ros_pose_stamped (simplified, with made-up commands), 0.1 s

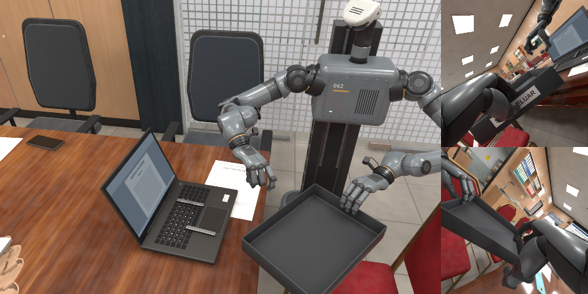R 603 -318 176, 35 19 -92, 70 60 39, 36, tips 17 9 117, 27 79 114, 6 44 75, -13 40 67. L 565 -44 108, 44 -43 -79, -57 54 -62, 1, tips 17 -43 122, 25 -62 123, 6 -59 124, -14 -60 120. Camera 1390 -297 874, -81 -15 -57, -17 98 0
right_pose: {position: {x: 0.6030, y: -0.3183, z: 0.1757}, orientation: {x: 0.415, y: 0.887, z: 0.166, w: 0.121}}
right_gripper: {position: 0.0360}
right_thumb: {thumb_x: 0.0173, thumb_y: 0.0090, thumb_z: 0.1174}
right_index: {index_x: 0.0268, index_y: 0.0794, index_z: 0.1136}
right_middle: {middle_x: 0.0056, middle_y: 0.0437, middle_z: 0.0749}
right_ring: {ring_x: -0.0131, ring_y: 0.0399, ring_z: 0.0669}
left_pose: {position: {x: 0.5651, y: -0.0438, z: 0.1076}, orientation: {x: -0.371, y: 0.870, z: -0.300, w: 0.127}}
left_gripper: {position: 0.0006}
left_thumb: {thumb_x: 0.0171, thumb_y: -0.0434, thumb_z: 0.1221}
left_index: {index_x: 0.0249, index_y: -0.0622, index_z: 0.1234}
left_middle: {middle_x: 0.0056, middle_y: -0.0588, middle_z: 0.1243}
left_ring: {ring_x: -0.0137, ring_y: -0.0599, ring_z: 0.1204}

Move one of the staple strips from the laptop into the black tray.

right_pose: {position: {x: 0.5960, y: -0.3478, z: 0.1723}, orientation: {x: 0.472, y: 0.862, z: 0.121, w: 0.141}}
right_gripper: {position: 0.0229}
right_thumb: {thumb_x: 0.0173, thumb_y: 0.0190, thumb_z: 0.1074}
right_index: {index_x: 0.0258, index_y: 0.0694, index_z: 0.1086}
right_middle: {middle_x: 0.0056, middle_y: 0.0438, middle_z: 0.0754}
right_ring: {ring_x: -0.0130, ring_y: 0.0399, ring_z: 0.0668}
left_pose: {position: {x: 0.5655, y: -0.0440, z: 0.1087}, orientation: {x: -0.369, y: 0.866, z: -0.309, w: 0.133}}
left_gripper: {position: 0.0000}
left_thumb: {thumb_x: 0.0230, thumb_y: -0.0745, thumb_z: 0.1041}
left_index: {index_x: 0.0239, index_y: -0.0446, index_z: 0.1167}
left_middle: {middle_x: 0.0056, middle_y: -0.0473, middle_z: 0.1185}
left_ring: {ring_x: -0.0138, ring_y: -0.0539, ring_z: 0.1182}
